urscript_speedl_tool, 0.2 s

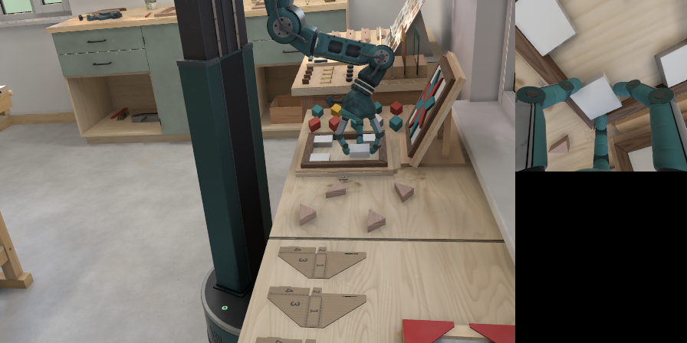R 221 580 1304, 1 100 2, 94 -2 33, 53, tips 0 -39 152, 24 14 150, -33 19 152. Base. Camera 635, -5 43 90, 99 11 0

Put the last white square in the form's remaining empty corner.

speedl(in_tool([-0.007, -0.004, 0.046, 0.00, 0.00, 0.03]), a=5)
rq_move(190)
set_thumb([0.000, 0.000, 0.000])
set_index([0.000, 0.000, 0.000])
set_middle([0.000, 0.000, 0.000])
set_base([0.000, 0.000, 0.00])
